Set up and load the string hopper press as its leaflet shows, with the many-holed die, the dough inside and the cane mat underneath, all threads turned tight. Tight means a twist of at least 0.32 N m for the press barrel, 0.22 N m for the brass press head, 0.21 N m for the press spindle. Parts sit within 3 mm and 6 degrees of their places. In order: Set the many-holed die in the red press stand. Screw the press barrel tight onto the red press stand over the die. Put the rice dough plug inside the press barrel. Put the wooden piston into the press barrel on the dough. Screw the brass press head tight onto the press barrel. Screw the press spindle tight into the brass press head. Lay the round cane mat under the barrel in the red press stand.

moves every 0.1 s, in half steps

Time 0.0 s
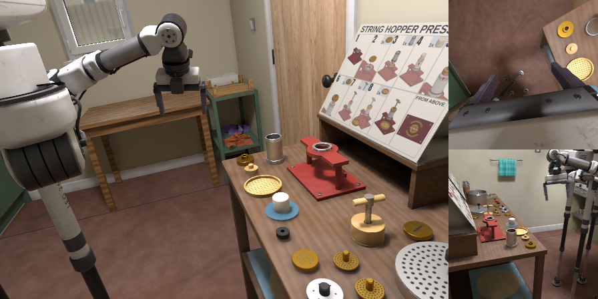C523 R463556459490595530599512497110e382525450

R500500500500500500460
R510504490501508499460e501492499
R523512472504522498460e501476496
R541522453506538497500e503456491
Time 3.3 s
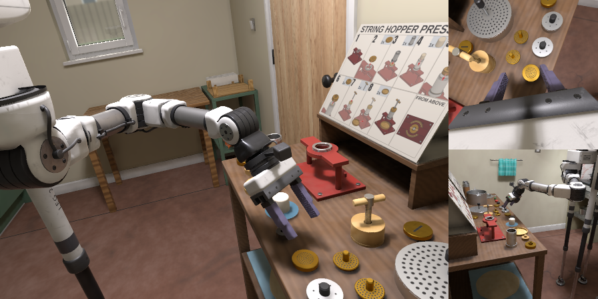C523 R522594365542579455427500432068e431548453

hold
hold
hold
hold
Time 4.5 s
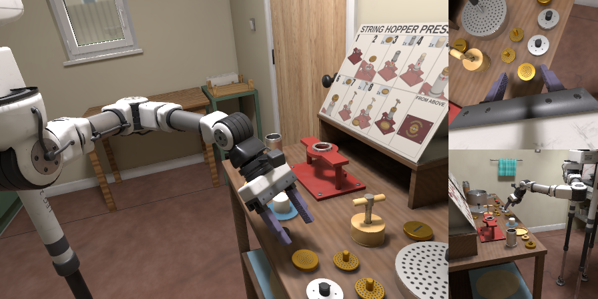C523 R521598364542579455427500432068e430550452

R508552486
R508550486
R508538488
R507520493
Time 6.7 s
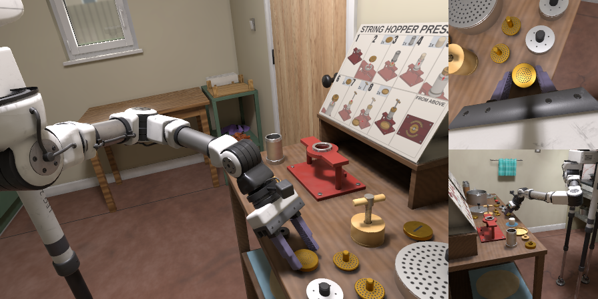C523 R524609361542579455427500432050e433556450

R516438548500476500500
R525446581500458500500
R533450605500448500500
R535452612500444500500
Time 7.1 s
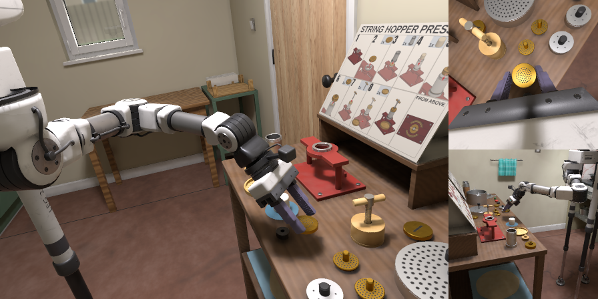C523 R528597376552579467447500415050e427550453

R533450614501442499500
R533452614500442497500
R532452615500442497500
R530452614500442500500
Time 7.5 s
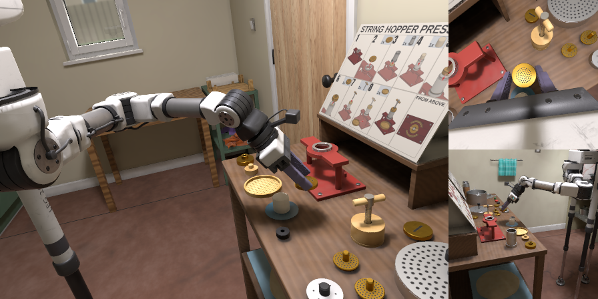C523 R536588399561578491486500401050e423545454

R530450614500444500500
R529452612501444499500
R526454610501444499500
R524462600501448499500
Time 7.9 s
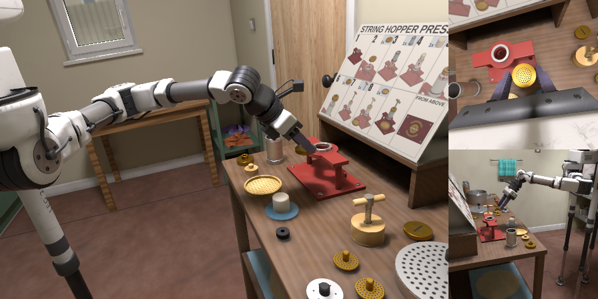C523 R542578423560579516527500404050e425539454

R518494572500464500500
R511522541500480500500
R505526515
hold
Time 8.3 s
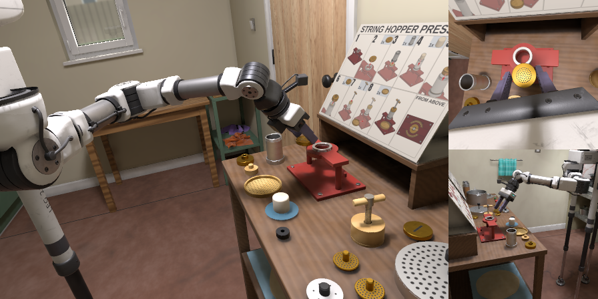C523 R545579434556579527544500410050e428539453

hold
R499498499500498500500
hold
hold
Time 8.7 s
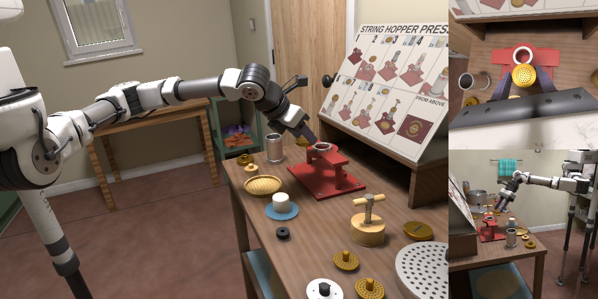C523 R545580434555579527544500410050e428539453

R517502508
R536506517
R547508523
R547508520
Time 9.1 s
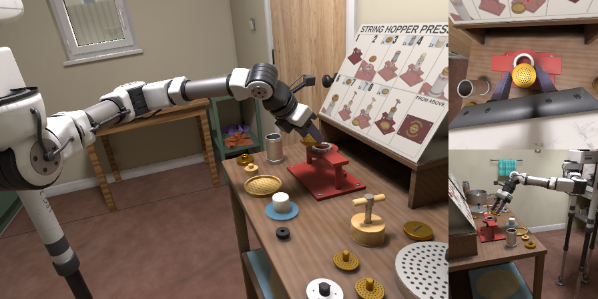C523 R551581437555579527544500410050e433540452

R539512517
R530516515
R517518508
R506518503
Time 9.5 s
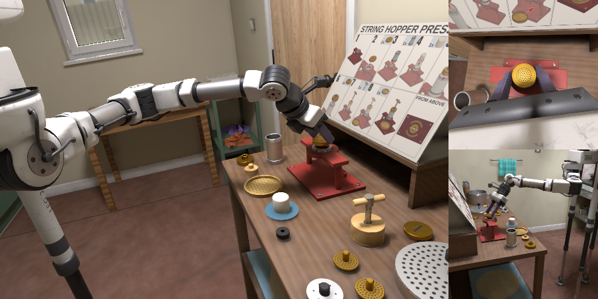C523 R558584439555579527544500410050e438542450

R499516499
R499514499
R500508500
hold
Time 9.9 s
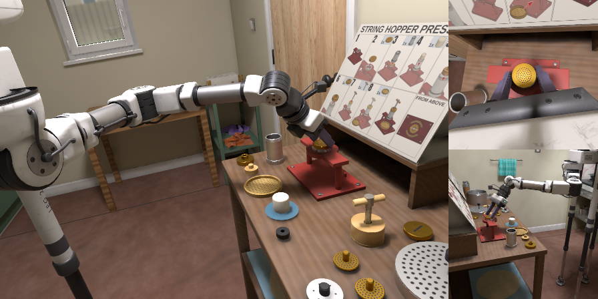C523 R557586439556578528544500410050e438543450

hold
R500506500500500500516
hold
hold
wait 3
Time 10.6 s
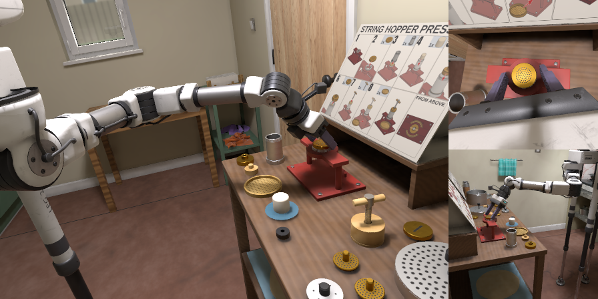C523 R557587439556578528544500410066e438543450

hold
hold
hold
R499478501499500501500
R492458506499498504508
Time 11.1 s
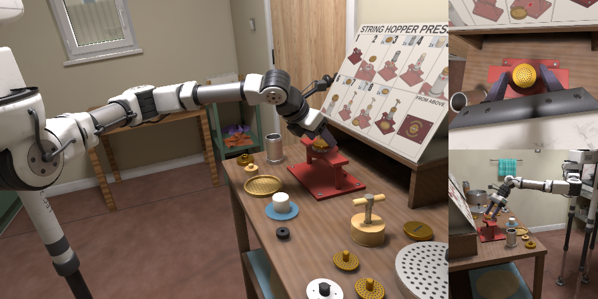C523 R557584440555579527544500410066e438543450

R466466528492490514500
R438494551484482526500
R420510568478478535500
R413514569476476538500
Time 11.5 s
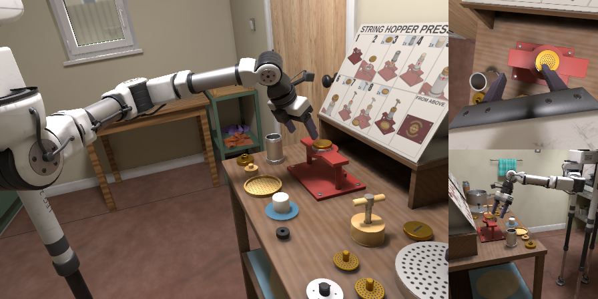C523 R544583450535591523555500417074e434538451

R410516569474476536500
R412514568473476535500
R419512563473476532500
R428510556475478526500
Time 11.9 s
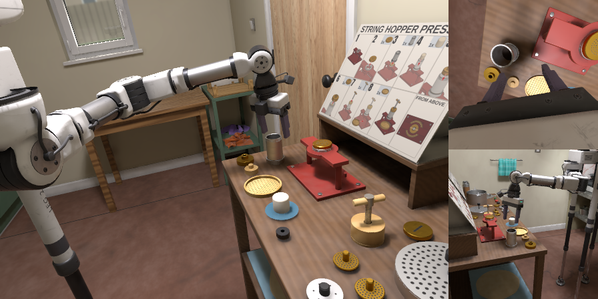C523 R527586464510599509569500428074e431536452

R443508543481484520500
R458506530485488516500
R479504516
hold
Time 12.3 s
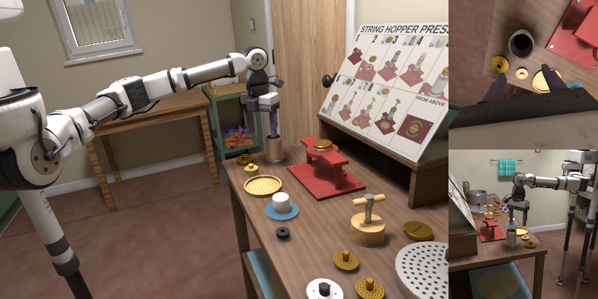C523 R519587470500600500574500433074e430536452

hold
R500500500500500500500
R501502501
R513508509
R527518518
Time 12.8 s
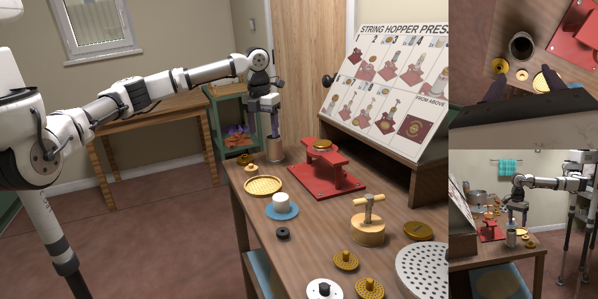C523 R521588471500600500574500433074e431536452

R536534526
R535544527
R526548525
R517546516
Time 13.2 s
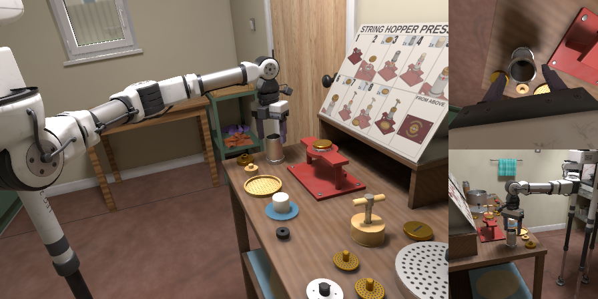C523 R527597476500600500574500433074e440540449

R509540511
R504530504
R500518503
hold
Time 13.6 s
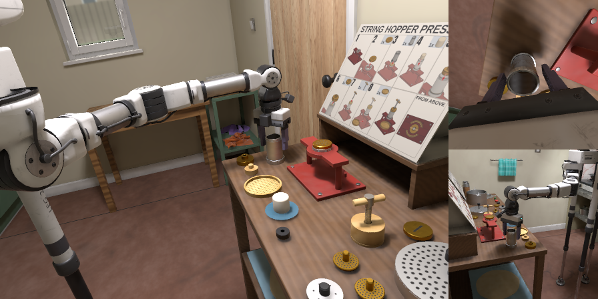C523 R528603477500600500574500433074e442543448

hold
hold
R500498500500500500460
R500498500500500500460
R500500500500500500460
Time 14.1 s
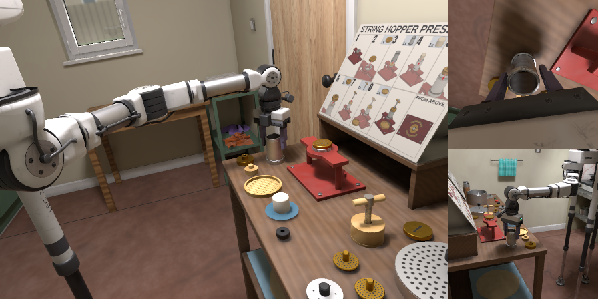C523 R528602477500600500574500433057e442543448

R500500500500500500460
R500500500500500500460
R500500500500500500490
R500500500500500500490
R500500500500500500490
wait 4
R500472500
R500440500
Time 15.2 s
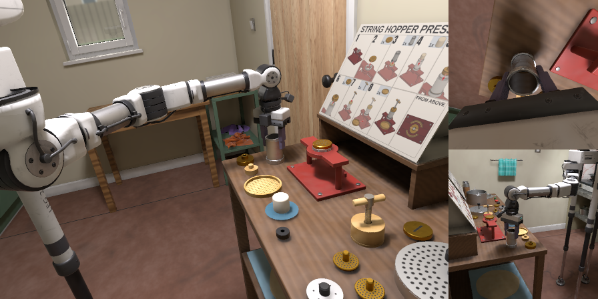C523 R528601477500600500574500433053e442542448

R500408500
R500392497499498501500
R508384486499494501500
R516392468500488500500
